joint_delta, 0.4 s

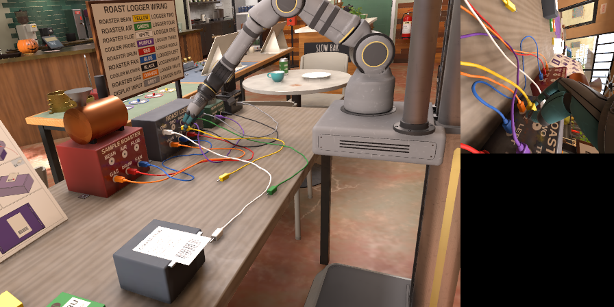R joints -16 47 -18 92 -88 -45 12, 602 122 96, 57 0 -82, 0 100 0, 4, tips 13 27 104, 13 49 106, 5 38 53. Torso joints 583. Base. Camera -44 1071 448, 43 -82 -37, -90 -43 -8

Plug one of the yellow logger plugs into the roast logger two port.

R497523490451467495570496t501506499i501494498m500500501 B500500500
